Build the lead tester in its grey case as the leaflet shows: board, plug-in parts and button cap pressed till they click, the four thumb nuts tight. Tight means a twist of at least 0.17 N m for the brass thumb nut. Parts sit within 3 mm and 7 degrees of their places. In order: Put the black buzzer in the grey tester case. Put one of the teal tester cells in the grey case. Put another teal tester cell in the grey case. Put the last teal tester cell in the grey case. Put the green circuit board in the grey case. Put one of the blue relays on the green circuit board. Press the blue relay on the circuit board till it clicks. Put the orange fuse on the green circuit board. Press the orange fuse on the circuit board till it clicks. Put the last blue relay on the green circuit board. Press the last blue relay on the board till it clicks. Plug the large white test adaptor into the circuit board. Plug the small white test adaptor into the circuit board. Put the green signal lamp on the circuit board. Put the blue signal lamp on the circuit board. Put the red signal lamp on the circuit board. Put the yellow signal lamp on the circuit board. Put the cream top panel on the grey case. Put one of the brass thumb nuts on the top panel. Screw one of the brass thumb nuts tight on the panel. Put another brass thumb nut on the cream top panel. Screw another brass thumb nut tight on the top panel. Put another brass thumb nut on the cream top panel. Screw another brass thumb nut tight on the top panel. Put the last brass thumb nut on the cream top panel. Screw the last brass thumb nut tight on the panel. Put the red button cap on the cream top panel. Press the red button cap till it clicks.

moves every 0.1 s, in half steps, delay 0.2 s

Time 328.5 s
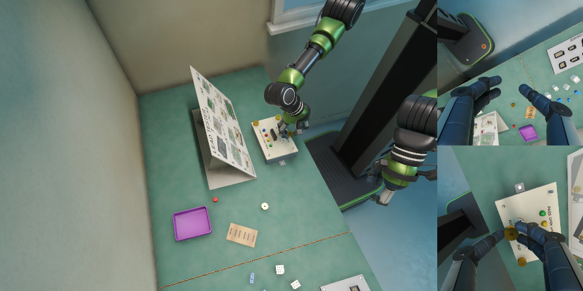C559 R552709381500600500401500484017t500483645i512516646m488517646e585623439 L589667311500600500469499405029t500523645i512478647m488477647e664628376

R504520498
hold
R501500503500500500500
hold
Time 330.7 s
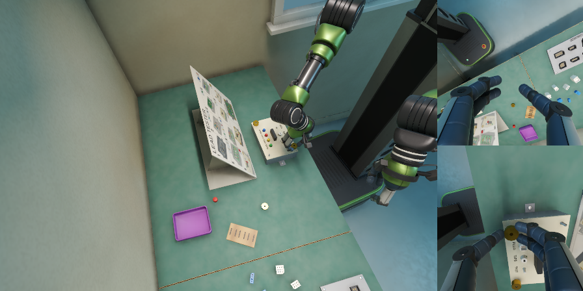C559 R555715376499600500403499474017t500483645i512516646m488517646e583621435 L589667311500600500469500405029t500523645i512478647m488477647e664628376

R501514503
R501514503
hold
hold
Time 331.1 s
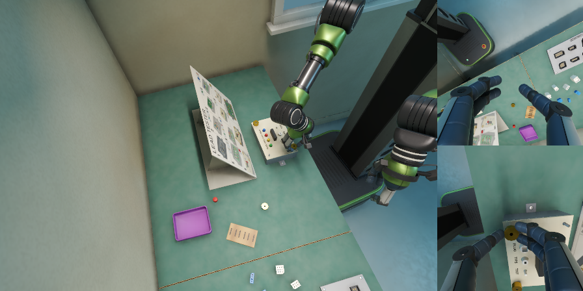C559 R555717376499600500403499474017t500483645i512516646m488517646e582620433 L589667311500600500469500405029t500523645i512478647m488477647e664628376

hold
R501500503501522498500t500505499i500494498m500495499
R499500502501548498500t500510496i500490496m500491497
R499500502501582498500t500516494i500486495m500486496
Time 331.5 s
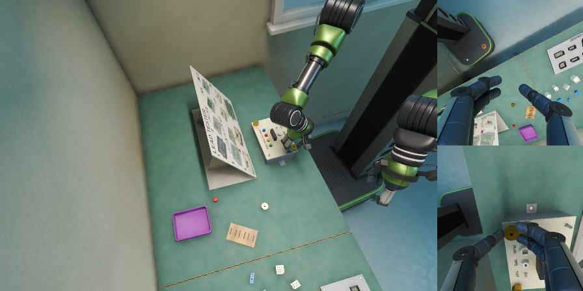C559 R555718376499600500403499475017t500483645i512517646m488517646e582620433 L589667311500600500469500405029t500523645i512478647m488477647e664628376

R498500503500606500500t500516493i500487495
R500498504499620502500m500489496
R500498504497626501500t500516493
R501498503497628501500
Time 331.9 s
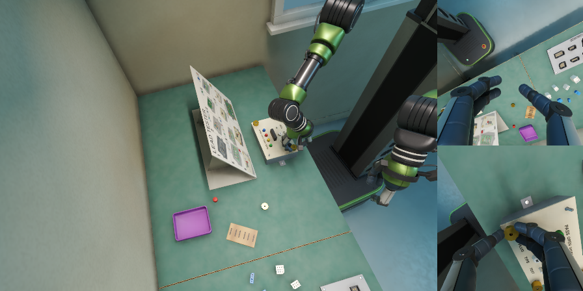C559 R554718376500600501403500522015t500483645i512515646m488514646e586624442 L589668311500600500469500405029t500523645i512478647m488477647e664628376

R500500504498628499500
R500500504497628501500
R501498505497624501500
R501498505499608502500
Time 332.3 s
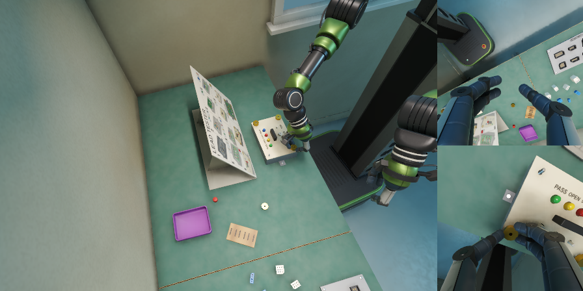C559 R554718376500600501444499583015t500483645i512515645m488514646e595628453 L589667311500600500469500405029t500523645i512478647m488477647e664628376

R502498504497582501500t500513496i500492497m500493498
R502498504499528502500t500505498i500497499m500498499
R501500505499472502500t500499500i500501500m500501500
R501500505500416500500t500498500i500502500m500502500
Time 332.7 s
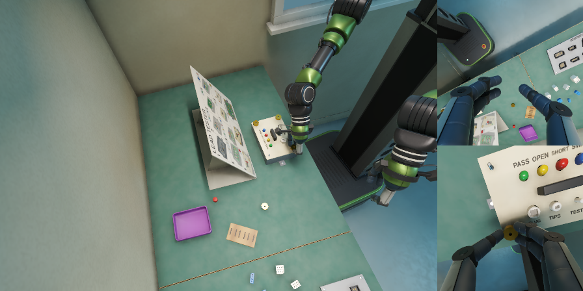C559 R554718376501600500500500600015t500482645i512514645m488514646e600629459 L589668311500600500469500405029t500523645i512478647m488477647e664628376

R501500503500380500500t500498500i500504500m500504500
R502498501500360500500t500498499i500504500m500504500
R502498501498352499500
R501496498499352497500
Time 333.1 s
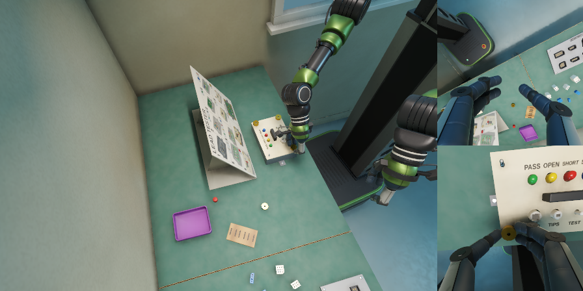C559 R554718376500600501454499589022t500478646i512517646m488517646e594628452 L589667311500600500469500405029t500523645i512478647m488477647e664628376

R501496498501352498500t500501500i500501500m500503500
R501496498501352498500t500500501i500502500
R502496501501352498500i500502501
R502496501503352499500i500502501
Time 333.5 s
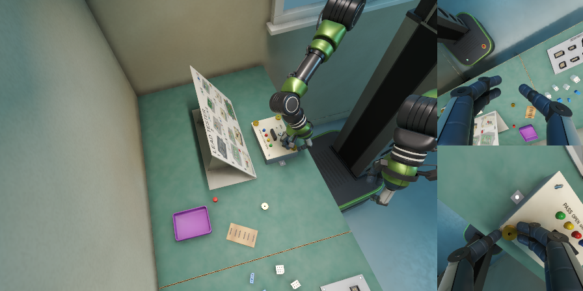C559 R554718376499600500402499522025t500478645i512519646m488520646e584622439 L589667311500600500469500405029t500523645i512478647m488477647e664628376

R503496502503352499500m500501501
R502496501503352499500
R502496501503352499500m500501500
R502496501502352501500
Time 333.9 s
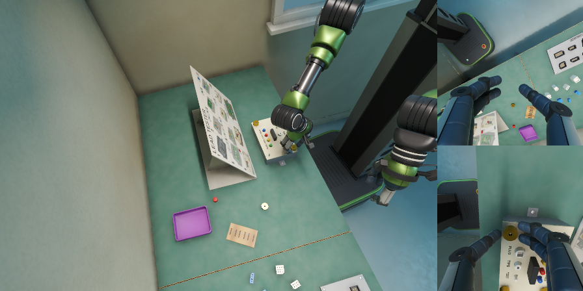C559 R554718376500600499421499439027t500477646i512521647m488522647e581616426 L589667311500600500469500405029t500523645i512478647m488477647e664628376

R502498501501352503500
R502498504501352503500
R501498503501352503500
R501498503501352503500
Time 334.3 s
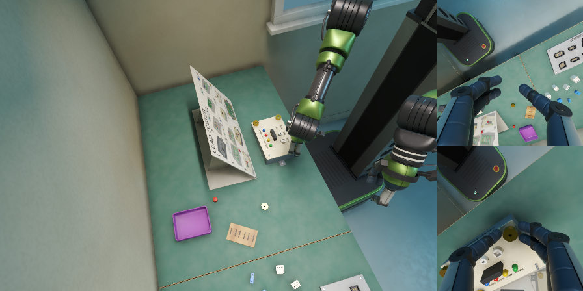C559 R554718376501600499496499400027t500477646i512521647m488522646e587618426 L589668311500600500469500405029t500523645i512478647m488477647e664628376

R501498503501352503500
R501498503498352503500
R501498503498352503500
R502498501498352503500
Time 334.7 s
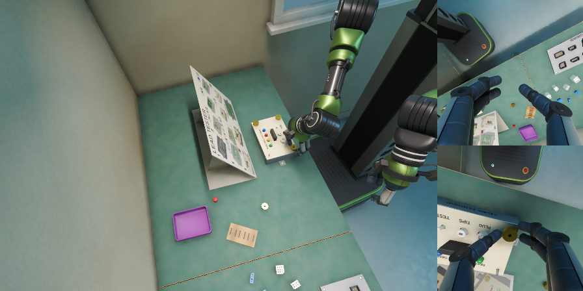C559 R554718376502600500574499433028t500477646i512521647m488522646e596624438 L589667311500600500469500405029t500523645i512478647m488477647e664628376

R502498501498356503500t500505500i500496500m500496500
R500498500496374502500i500495500m500490500
R500498500496400502500t500501500i500495500
R499496497495438501500t500500499i500495500m500495500
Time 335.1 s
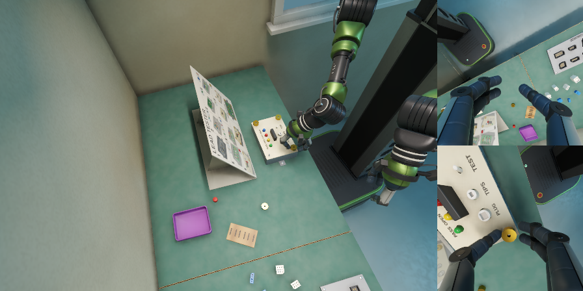C559 R554718376501600502599499513025t500478646i512520647m488520646e601629453 L589667311500600500469500405029t500523645i512478647m488477647e664628376

Ri500495500m500501500
Rt500506498i500498499m500497499
R502498501t500512496i500495497m500492497
hold
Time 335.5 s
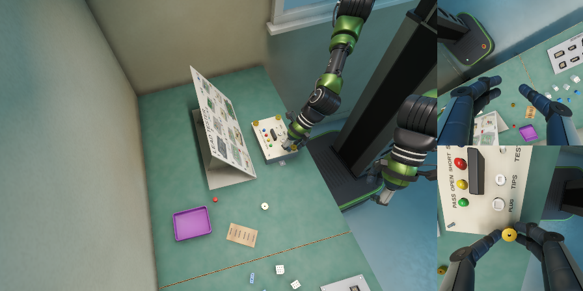C559 R554718376500600500588500547020t500478645i512514647m488516647e602629457 L589667311500600500469500405029t500523645i512478647m488477647e664628376

Rt500512496i500494497m500491496
Rt500513496i500493498m500490497
R503498502500514500500t500512496m500491497
R503498502500540500500t500513495i500492497m500490496
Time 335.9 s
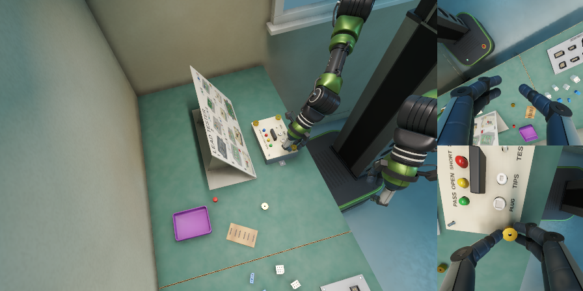C559 R554718376500600500588500547016t500481645i512514645m488514646e602629458 L589668311500600500469500405029t500523645i512478647m488477647e664628376

R503500502501574498500t500515494i500491496m500488495
R503500502500610500500t500517493i500490496m500487495
R503498502500632500500i500491497
R502498501502644501500
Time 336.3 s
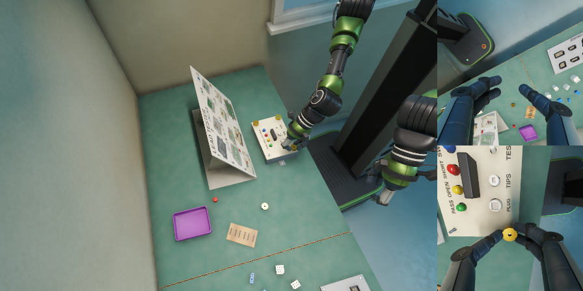C559 R554718376501600500597499522015t500481645i512513645m488513646e601628453 L589667311500600500469500405029t500523645i512478647m488477647e664628376

R502498501502648501500
R502498501503650499500
R502498501503650499500
R502498501503648499500
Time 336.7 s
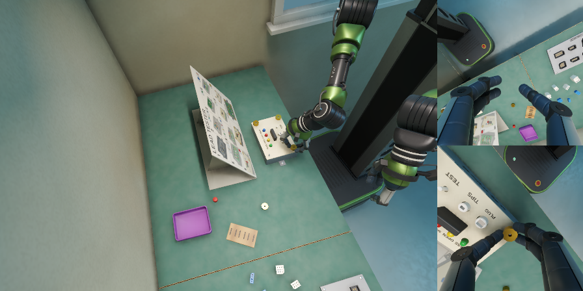C559 R554718376500600499582499443014t500481644i512513645m488514646e595624437 L589667311500600500469500405029t500523645i512478647m488477647e664628376

R501498503503648499500
R501498503503648499500
R501498503501650498500
R501498503501650498500
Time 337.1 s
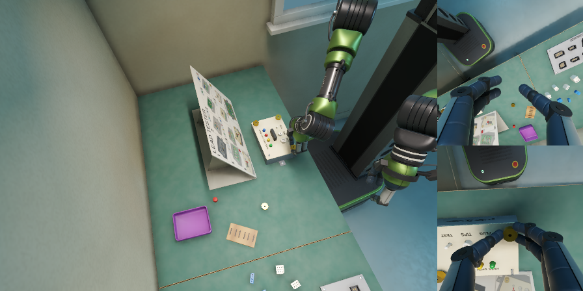C559 R554718376499600499508499400014t500482644i512513645m488514646e586617425 L589667311500600500469500405029t500523645i512478647m488477647e664628376

R501498503501650498500
R500498504499648497500
R501498505499648497500
R501498505499648497500
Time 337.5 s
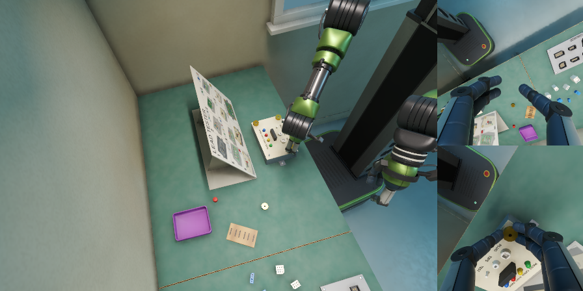C559 R554718376499600500428499430014t500482644i512513645m488514646e580616426 L589668311500600500469500405029t500523645i512478647m488477647e664628376

R501498505499648497500
R502498504498648499500
R502498504498648499500
R501498505498650499500
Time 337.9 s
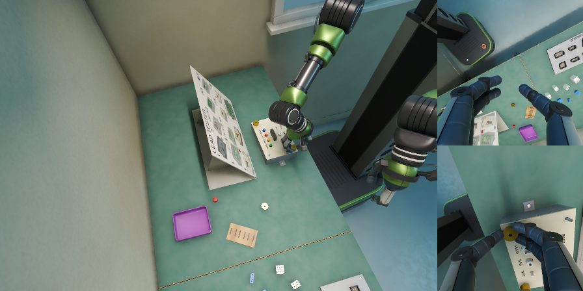C559 R554718376499600501400499510015t500482644i512513646m488514646e585623440 L589668311500600500469500405029t500523645i512478647m488477647e664628376

R503498506498650499500
R503498506497648501500
R504498505497636501500
R504498505497616501500
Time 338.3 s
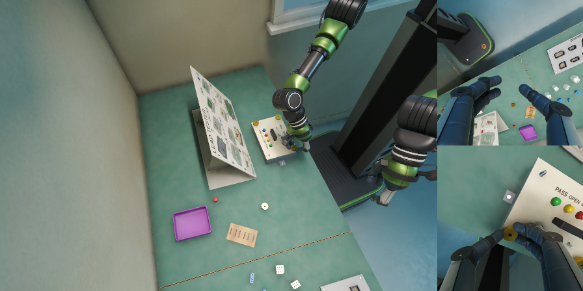C559 R554718376500600501444499583015t500482644i512513646m488514646e595628453 L589667311500600500469500405029t500523645i512478647m488477647e664628376

R505498503497568501500t500508497i500495498m500493497
R505498503497506501500t500501500i500499500m500499500
R504498505499444502500t500499500i500501500m500502500
R502500504500396500500t500498500i500503500m500503500
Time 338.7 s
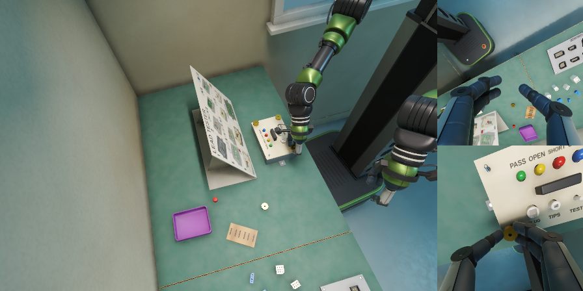C559 R554718376501600501500499600016t500481645i512513646m488514646e600629458 L589667311500600500469500405029t500523645i512478647m488477647e664628376

R501500503500368500500t500498500i500504500m500504500
R501498498498356499500t500499499i500503500
R501496498499354497500
R501496498499354497500i500503500m500504500
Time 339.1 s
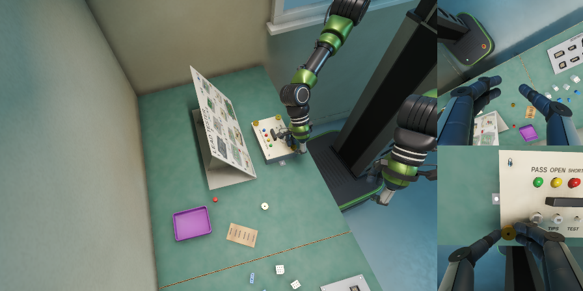C559 R554718376499600501444499583022t500477645i512517646m488517647e593627451 L589667311500600500469500405029t500523645i512478647m488477647e664628376

R500496500501354498500t500501501i500504500m500504500
R502498501503354499500t500501501
R502496501503352499500t500500501
R502496501503352499500
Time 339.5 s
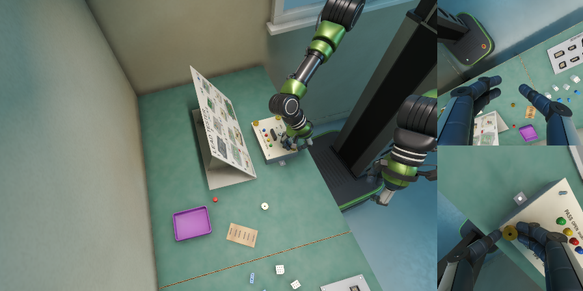C559 R554718376499600499401499511026t500477645i512520646m488521647e583622437 L589667311500600500469500405029t500523645i512478647m488477647e664628376

R502496501503352499500
R502498501502354501500i500501500
R501498503502354501500
R501496503502352501500
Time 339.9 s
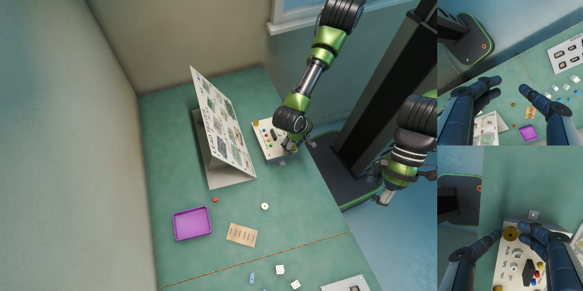C559 R554718376500600499428499431027t500477645i512521646m488522647e581615425 L589668311500600500469500405029t500523645i512478647m488477647e664628376

R501496503502352504500
R501498503501352503500
R501498503501354503500
R501498503501354503500
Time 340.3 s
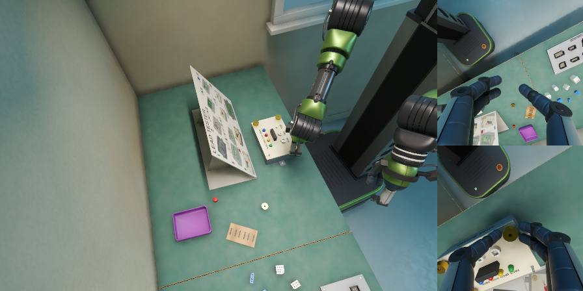C559 R554718376501600499506499400027t500477645i512522646m488522647e588618427 L589668311500600500469500405029t500523645i512478647m488477647e664628376

R501498503500352504500
R501500503498352503500
R501500503499352502500
R502498501497352501500
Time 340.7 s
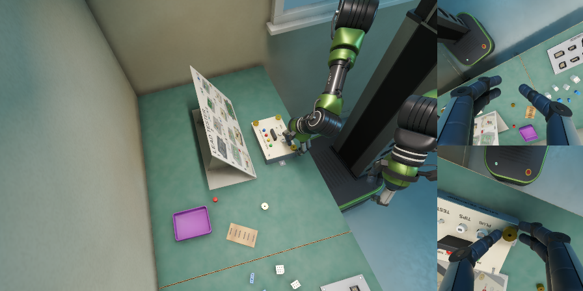C559 R554718376501600500580499441027t500477645i512522646m488522647e596625440 L589667311500600500469500405029t500523645i512478647m488477647e664628376

R502498501496364502500t500505500i500493500m500495500
R500498500496386502500i500490500
R500496500496420502500t500500499i500494501m500495500
R501498498496456502500t500499499i500496500m500495500
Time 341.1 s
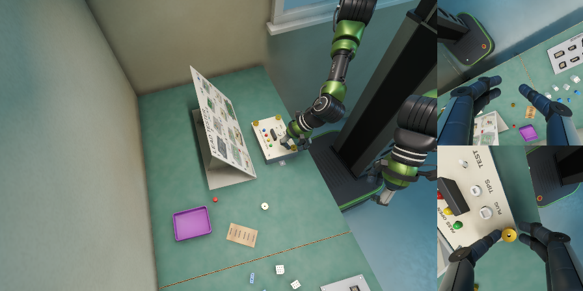C559 R554718376501600502598499521024t500478646i512519646m488520647e601629454 L589667311500600500469500405029t500523645i512478647m488477647e664628376

Rt500499500i500497500m500495500
Rt500505499i500497499m500498499
Rt500512497i500493497m500495497
R500498500498500499500t500514495i500492496m500493496
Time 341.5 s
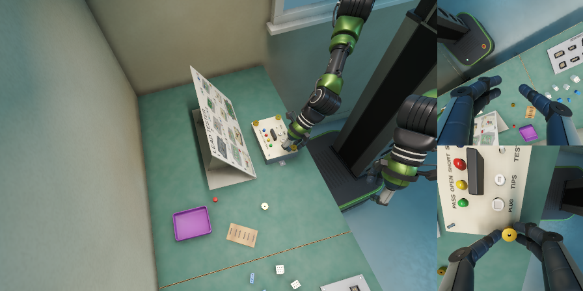C559 R554718376500600501589500546019t500478645i512514647m488515647e602629457 L589667311500600500469500405029t500523645i512478647m488477647e664628376

Ri500491496
Rt500513495i500490496m500491497
hold
R503498502500514500500t500511497i500491497m500493498
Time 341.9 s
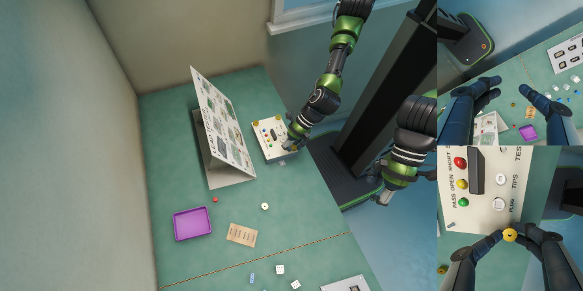C559 R554718376500600500589500546015t500481645i512513646m488514646e602629457 L589667311500600500469500405029t500523645i512478647m488477647e664628376

R503498502500540500500
R503498502500574500500t500513496i500490497m500491497
R503498502500608500500t500515494i500489496m500490496
R502498501500632500500t500517493i500489495m500489496
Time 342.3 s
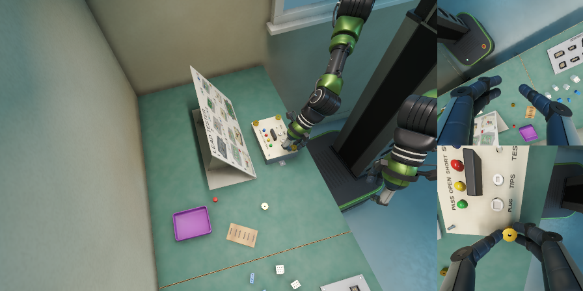C559 R554718376500600500594500534015t500481645i512512646m488514646e601629455 L589667311500600500469500405029t500523645i512478647m488477647e664628376

R502498501502644501500m500490496
R502498501502648501500
R502498501502648501500t500516494
R502498501503648499500
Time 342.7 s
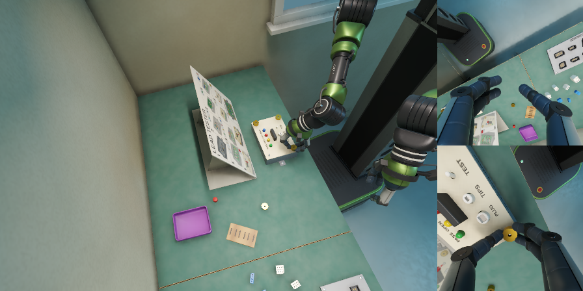C559 R554718376501600499592499460014t500481645i512512646m488513646e597625441 L589667311500600500469500405029t500523645i512478647m488477647e664628376

R501498503503648499500
R501496503503648499500
R501496503503648499500
R501496503501648498500
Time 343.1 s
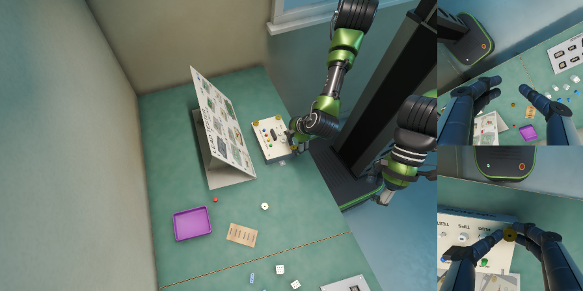C559 R554718376500600499529499404014t500481645i512512646m488514646e589619427 L589667311500600500469500405029t500523645i512478647m488477647e664628376

R500498504501648498500
R500498504499648497500
R501498505499648497500
R501498505499648497500
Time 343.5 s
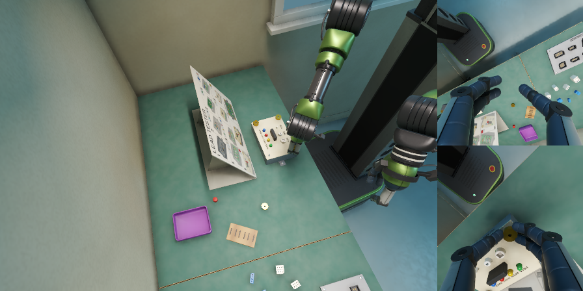C559 R554718376499600500445499417014t500481645i512512646m488514646e581615424 L589668311500600500469500405029t500523645i512478647m488477647e664628376

R501498505499648497500
R501498505499648497500
R501498505498648499500
R501498505498648499500
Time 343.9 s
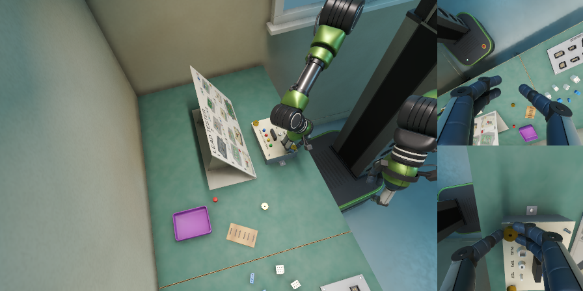C559 R554718376499600500401499489014t500482645i512513646m488514646e583621436 L589668311500600500469500405029t500523645i512478647m488477647e664628376

R503498506498648499500
R503498506498648499500
R503498506499648502500
R504498505497636501500
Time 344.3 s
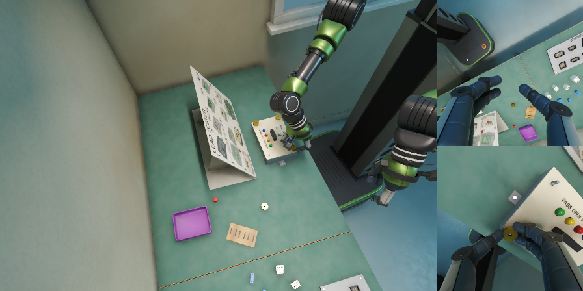C559 R554718376500600501428499569014t500482645i512513646m488514646e592627450 L589667311500600500469500405029t500523645i512478647m488477647e664628376

R504498505496614502500
Rt500508497i500494498m500494498
R505498503499504502500t500499500i500499500m500499500
R504498505500442500500t500499500i500501500m500502500
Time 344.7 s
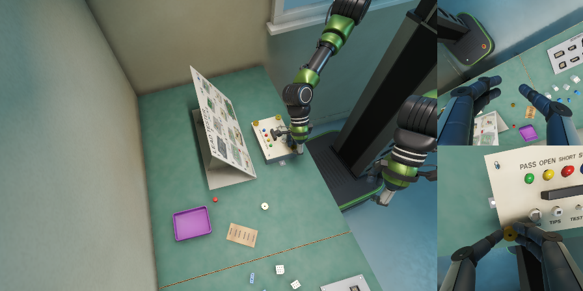C559 R554718376501600501496499600014t500482645i512513646m488514646e600629458 L589667311500600500469500405029t500523645i512478647m488477647e664628376

R503498502500396500500t500498500i500503500m500503500
R502500501500368500500t500498500i500504500m500504500
R500498500498356499500
R500498500498354499500m500502500
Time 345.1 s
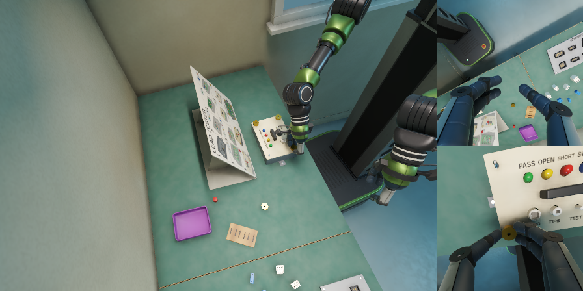C559 R554718376500600501463499593020t500478645i512515646m488516646e596628454 L589667311500600500469500405029t500523645i512478647m488477647e664628376

R500496500501354498500t500501500i500502500m500503500
R502498501501354498500t500501500i500504500m500503500
R502496501503352499500m500503500
R502496501503352499500i500503500
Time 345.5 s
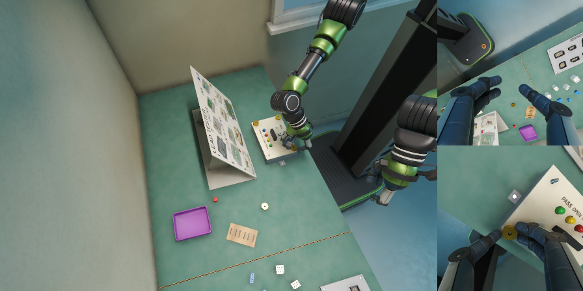C559 R554718376499600500405499532024t500477645i512518646m488519646e585623441 L589667311500600500469500405029t500523645i512478647m488477647e664628376

R502496501503352499500t500499500
R502496501503354499500
R502498501502354501500
R501498503502352501500
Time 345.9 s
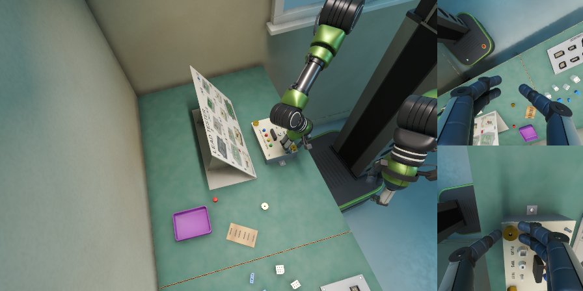C559 R554718376500600499414499448027t500477645i512522646m488521646e580616427 L589667311500600500469500405029t500523645i512478647m488477647e664628376

R501498503502352501500
R502498504501352503500
R502498504501354503500
R501498503501354503500
